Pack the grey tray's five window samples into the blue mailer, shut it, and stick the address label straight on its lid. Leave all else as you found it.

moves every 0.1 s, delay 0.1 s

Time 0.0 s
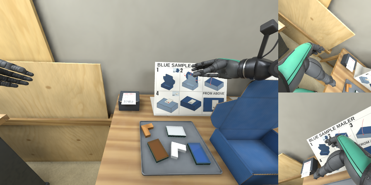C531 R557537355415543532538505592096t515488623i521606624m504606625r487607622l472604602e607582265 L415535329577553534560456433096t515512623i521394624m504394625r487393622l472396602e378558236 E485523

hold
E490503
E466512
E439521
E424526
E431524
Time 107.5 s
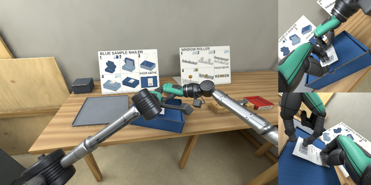C533 R523587362453585524424448538000t514547621i522552626m503552626r488546622l472590609e598570269 L516583341507596529477529407015t515468624i524439625m506438625r490460566l479461560e436589286 E505524

L492496504504502498500
L487495507507504497500
L483495509509507496500
L481497511510510496500
L481500512510512496500
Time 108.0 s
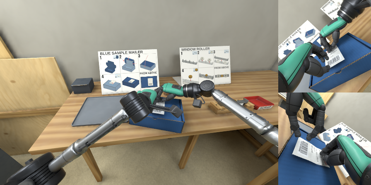C533 R523587362453585524424448538000t514547621i522552626m503552626r488546622l472590609e598570269 L511581344513592537472540412015t515468624i524439625m506438625r490460566l479461560e427590283 E505524

L481502513510513495500
L482502513509513495500
L483503513509513495500
L483505512509512496500
L486509510507510496500
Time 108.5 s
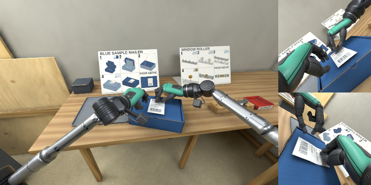C533 R523587362453585524424448538000t514547621i522552626m503552626r488546622l472590609e598570269 L502580350531582548458557430015t515468624i524439625m506438625r490460566l479461560e407589274 E505524

L490511508505507497500
L495511506
L498509504501501499500
L501505502
hold
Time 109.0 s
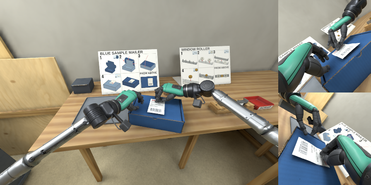C533 R523587362454585524424448538000t514547621i522552626m503552626r488546622l472590609e598570269 L497584353540576551453565440014t515467624i524439625m506438625r490460566l479461560e399587268 E505524

hold
R498515501
Lt500503501
R498512497 L500504502
R496510492 L500505503
R494509483t503500501 Lt500505501
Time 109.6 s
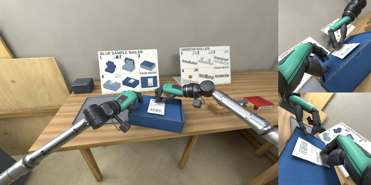C533 R523587362454585524424448538000t513548621i522552626m503552626r488546622l472590609e598570269 L497585353540576551453565440012t515466624i524439625m506438625r490460566l479461560e399587268 E505524

R493508475 L501505502
R493507471 Lt499507502
R492507471m501495498 Lt499508502
R490506474 Lt499509502
R488506479t503500500 Lt499510502
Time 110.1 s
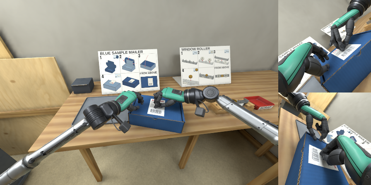C533 R520587350454586524423448538000t513548622i522552626m503552626r488546622l472590609e605570262 L497585353540576551453565440010t515464623i524439625m506438625r490460566l479461560e399587268 E505524

R486505490 L501505502t499511502
R487505502
R492505515 Lt500512502
R498505524 Lt500513503
R503505529 L500506502
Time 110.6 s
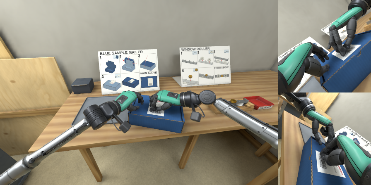C533 R514587347454586523423449538000t514547622i522551626m504551626r488546622l472590609e604571262 L497585353540576551453565440011t515465623i524439625m506438625r490460566l479461560e399587268 E505524

R507505531 L500506502499500501500t500514503
R509505529 Lt500515503
R511506526
R516506518 Lt499516503
R521506510 L501506501t499517503
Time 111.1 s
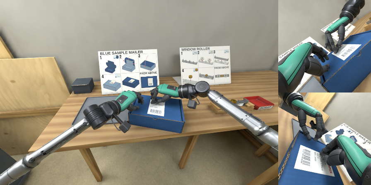C533 R517586361454586522423449538000t514547622i522551626m504551626r488546622l472590609e596571270 L497585353540576551453565440011t516465624i524439625m506438625r490460566l479461560e399587268 E505524

R522506500 Lt499518503
R520506491 L501506501
R513506482 Lt498519502
R504506477 L500505501
R497506473 Lt498519502
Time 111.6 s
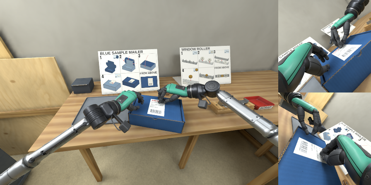C533 R527587358454586523423448538000t513547622i522551626m504552626r488546622l472590609e601571265 L497585353540576551453565440012t515466624i524439625m506438625r490460566l479461560e399587268 E505524

R494505472 L500506501t499519502
R492505472 Lt499519503
R492505474 L500505501
R494505479
R496504486 Lt498519502
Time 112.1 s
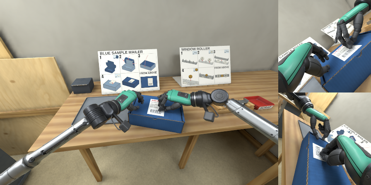C533 R524587344454586523423449539000t513547622i522551626m504552626r488546622l472590609e608572256 L497584353540576551453565440014t515468624i524439625m506438625r490460566l479461560e399587268 E505524

R497504493
hold
R499504499 L499507500
hold
R499503499r500501500 L499506500t498523501i500496500m500496500
R500498499t502494501i499499499m500502499r499508501l500499500 L499501500t499530500i500490500m500491500
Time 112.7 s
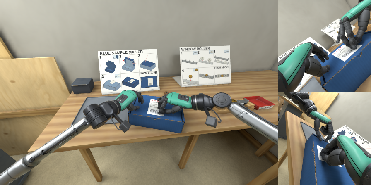C533 R523587341454586523423449539000t513547622i522551626m504552626r488546622l472590609e609571254 L497584353540576551453565440014t515468624i524439625m506438625r490460566l479461560e399587268 E505524

R502491499t502483503i500511501m500511500r498516501l501490501 L498495500t499538499i500486500m500486500
R509480498500503500500t502477502i500519500m500520499r499519500l500485500 L493486502t499536498i500489500
R517472496500506500500t501480502r500514500l501488500 L487477503500499500500t499531497
R528470492500509500500t500489500i499512499r501507499l500495500 L478471504501498499500
R537471490500512500500r501505499l500498500 L472468506502498498500t501492501
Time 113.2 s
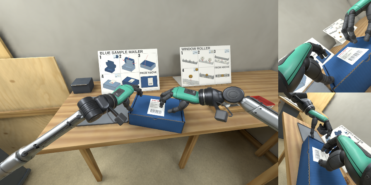C533 R528578339456586525426449543030t515524624i522568626m504570625r487566622l472576609e613568251 L494576353540576551454565440067t515506623i524424625m506424625r490460566l479461560e397583269 E505524

R542473489500514500500r501506499e524469465 L467468507503498498500t502480502
R543474489500515500500i500501500r500505500 L465469507503498499500t502478502
R542476489500514500500 L465471507502498499500t500486500
R539478490500513500500 L468475507502497498500t499493500
R529483493500510500500 L476481506
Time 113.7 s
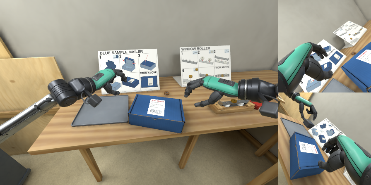C533 R551564333464586536440449561035t515522624i521572625m504571625r487572621l472574609e624551232 L475559358540573556458569441046t516485624i524424625m506424625r490460566l479461560e386571266 E505524

R519489496500506500500 L484487504501499499500
R510495499499503500500 L492493503
hold
hold
hold
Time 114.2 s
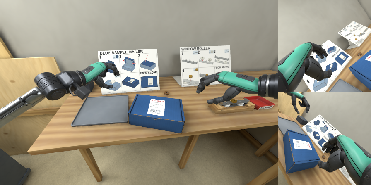C533 R559559332467586539445449566035t515522624i521572625m504571625r487572621l472574609e625544224 L470554360540571558460570441045t515484624i524424625m506424625r490460566l479461560e382565263 E505524

hold
hold
L500500499
L500500497
hold
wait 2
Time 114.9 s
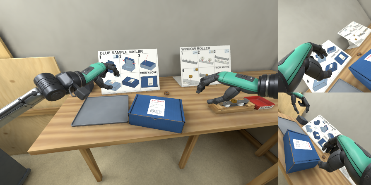C533 R559559332467586539445449566035t515522624i521572625m504571625r487572621l472574609e625544224 L470555359540571558460570441045t515484624i524424625m506424625r490460566l479461560e382565263 E505524

hold
hold
hold
hold
hold
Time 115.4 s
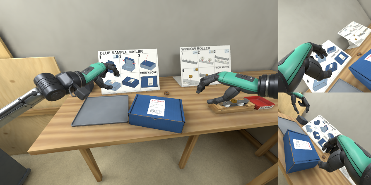C533 R559559332467586539445449566035t515522624i521572625m504571625r487572621l472574609e625544224 L470555359540571558460570441045t515484624i524424625m506424625r490460566l479461560e382565263 E505524

hold
hold
hold
hold
hold
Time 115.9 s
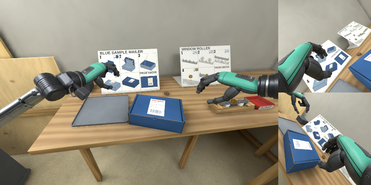C533 R559559332467586539445449566035t515522624i521572625m504571625r487572621l472574609e625544224 L470555359540571558460570441045t515484624i524424625m506424625r490460566l479461560e382565263 E505524

done
